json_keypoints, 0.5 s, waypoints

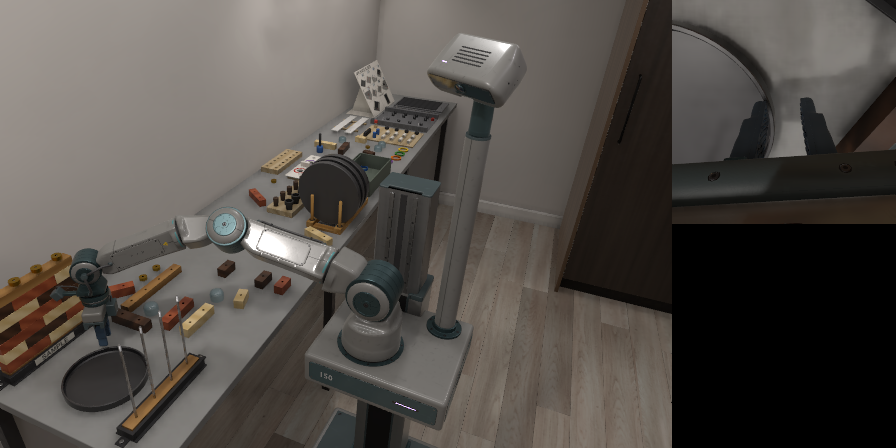R 296 -656 45, 1 -1 -100, -81 -59 0, 28. Base. Camera 960 297 980, -79 -35 -50, -42 90 3
{"arm": {"points": [294.9, -655.5, 165.4, 315.1, -642.1, 45.4, 276.0, -670.5, 45.3]}, "base": [0.0, 0.0, 0.000]}

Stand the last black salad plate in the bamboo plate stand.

{"arm": {"points": [295.7, -631.8, 165.6, 315.9, -618.4, 45.7, 276.8, -646.8, 45.6]}}
